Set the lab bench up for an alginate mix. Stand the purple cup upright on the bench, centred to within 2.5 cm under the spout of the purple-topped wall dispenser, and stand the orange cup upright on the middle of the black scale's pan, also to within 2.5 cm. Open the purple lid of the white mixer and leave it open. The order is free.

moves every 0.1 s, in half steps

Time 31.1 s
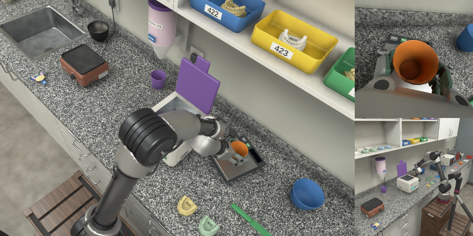C553 R590746396572565525533500405073

hold
hold
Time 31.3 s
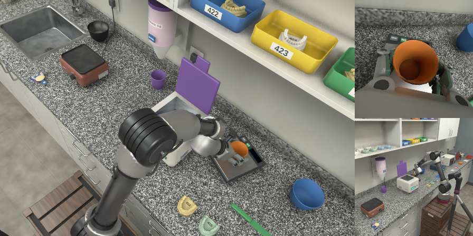C553 R590746396572565525533500405080

hold
hold
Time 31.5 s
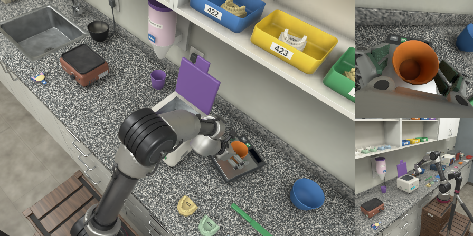C553 R590746396572565525533500405112

hold
hold
R492492498
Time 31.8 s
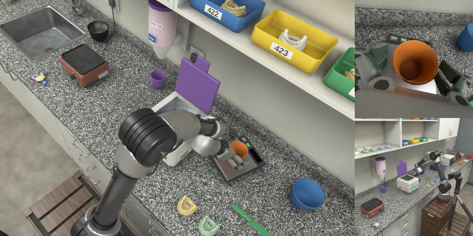C553 R590746396572565525533500405112

R479480494
R464464488
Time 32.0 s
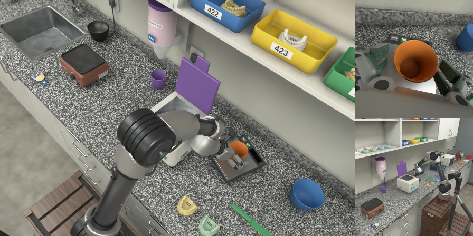C553 R589744395572565525532500405112

R451448482
R441440479
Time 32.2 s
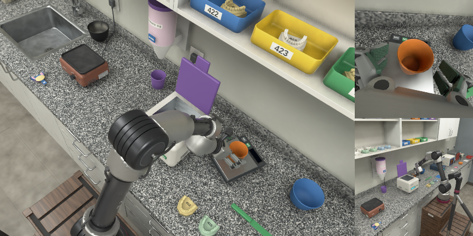C553 R584740394572565525532500405112

R436436478
R436438478
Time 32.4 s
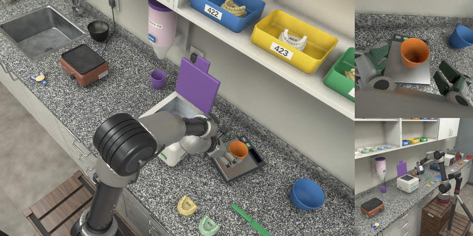C553 R577733391572564525532500405112

R441440479
R451450484
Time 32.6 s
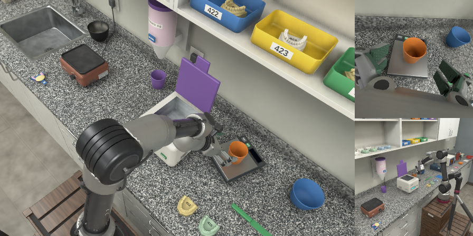C553 R571727389572564525532500405112

R462462487
R476476491
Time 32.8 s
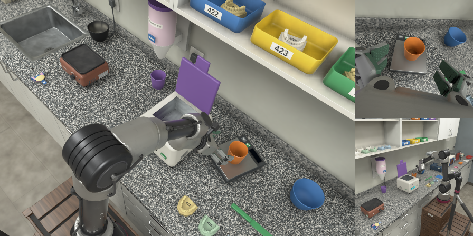C553 R567723388572564525532500405112

R487488496
hold
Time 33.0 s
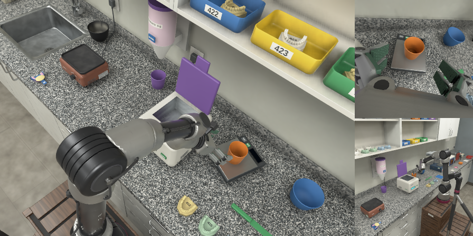C553 R566722387572565525532500405112

R498496499
hold
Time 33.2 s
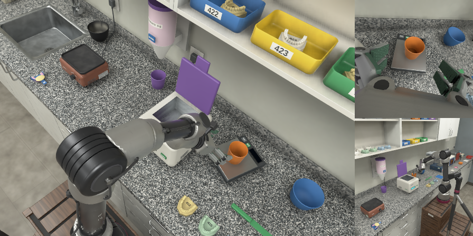C553 R566722387572565525533500405112

hold
hold
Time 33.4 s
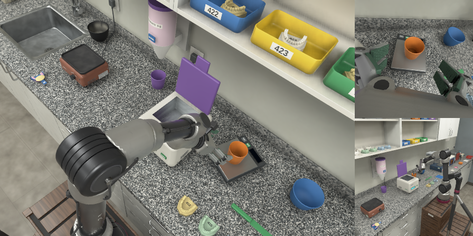C553 R566722387572565525533500405112

hold
hold
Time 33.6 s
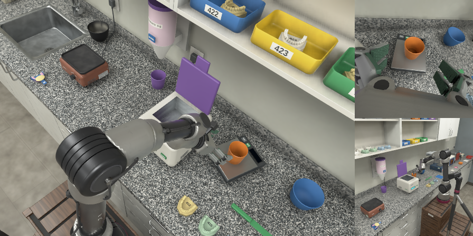C553 R566722387572565525533500405112

hold
hold
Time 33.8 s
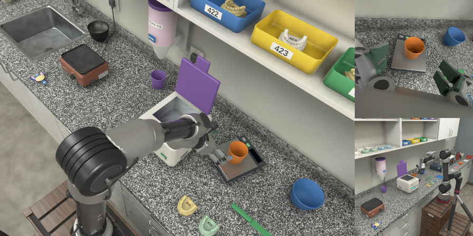C553 R566722387572565525533500405112

hold
hold
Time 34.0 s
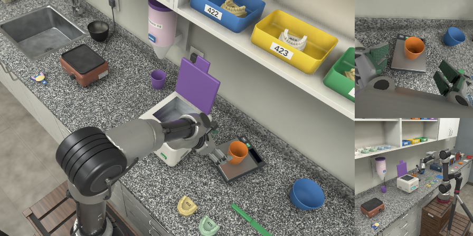C553 R566722387572565525533500405112

done
